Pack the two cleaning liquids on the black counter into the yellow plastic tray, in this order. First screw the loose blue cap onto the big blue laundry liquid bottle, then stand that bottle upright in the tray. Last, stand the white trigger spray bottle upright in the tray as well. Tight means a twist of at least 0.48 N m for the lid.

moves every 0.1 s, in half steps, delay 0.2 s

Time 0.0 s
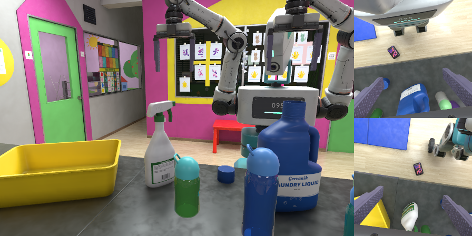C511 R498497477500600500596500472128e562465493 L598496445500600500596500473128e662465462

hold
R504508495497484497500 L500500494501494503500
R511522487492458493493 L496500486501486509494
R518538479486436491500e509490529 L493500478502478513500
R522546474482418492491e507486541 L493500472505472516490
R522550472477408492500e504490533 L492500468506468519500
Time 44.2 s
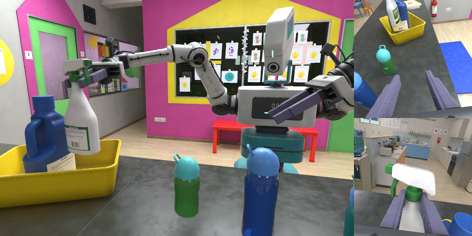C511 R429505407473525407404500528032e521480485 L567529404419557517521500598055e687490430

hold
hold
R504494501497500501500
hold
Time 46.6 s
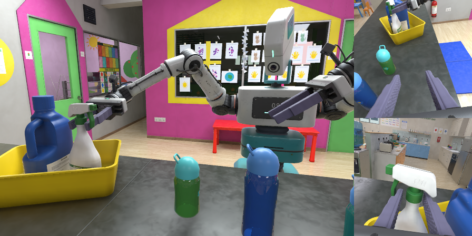C511 R429535407472524407404500528044e515487482 L567529404419557517521500598055e687490430

hold
hold
hold
R505496516
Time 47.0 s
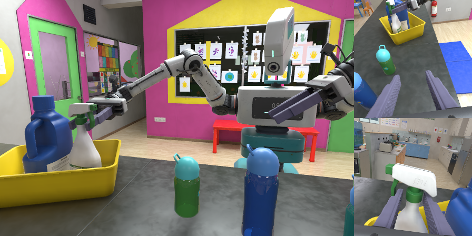C511 R429535407472524407404500528044e515487482 L567529404419557517521500598055e687490430

R511490535
R515474549
R517460556
R514444551e525462532
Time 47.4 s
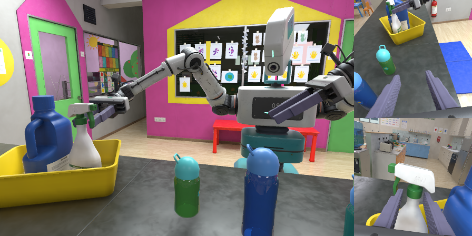C511 R431532414472524407404500528044e517483485 L567529404419557517521500598055e687490430

R512432540e526464530
R509438530e524472523
R506452521e518482517
R502474511
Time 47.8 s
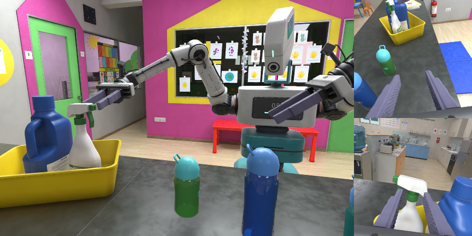C511 R434519423472524407404500528044e522475491 L567529404419557517521500598055e687490430

hold
hold
hold
hold
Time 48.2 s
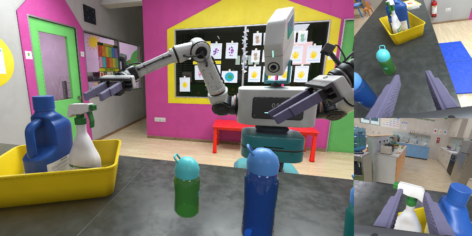C511 R434516425473525407404500528044e524474492 L567529404419557517521500598055e687490430

hold
R497500497
hold
R498502499
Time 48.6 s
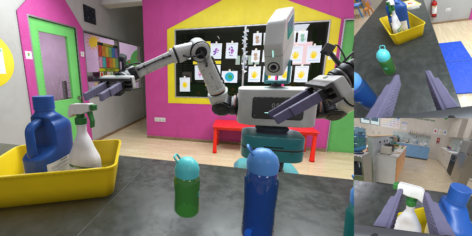C511 R434516424473524407404500528044e523474492 L567529404419557517521500598055e687490430

hold
hold
hold
hold
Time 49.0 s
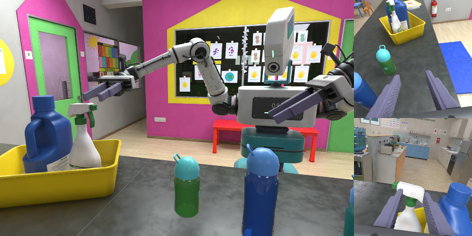C511 R434516424473524407404500528044e523475492 L567529404419557517521500598055e687490430

hold
hold
hold
hold
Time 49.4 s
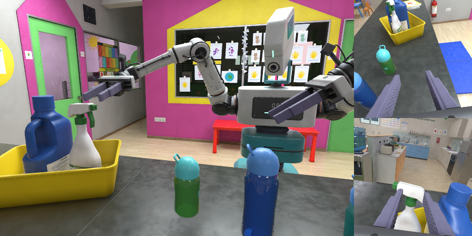C511 R434516424473524407404500528044e523475492 L567529404419557517521500598055e687490430

hold
hold
hold
hold
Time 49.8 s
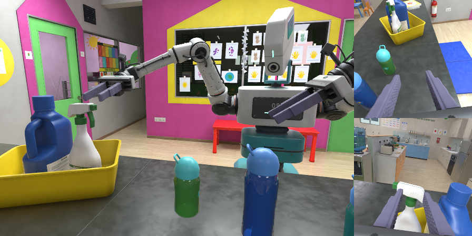C511 R434516424473524407404500528044e523475492 L567529404419557517521500598055e687490430

hold
hold
hold
hold
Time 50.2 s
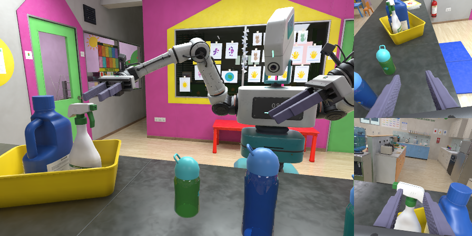C511 R434516424473524407404500528044e523475492 L567529404419557517521500598055e687490430

done
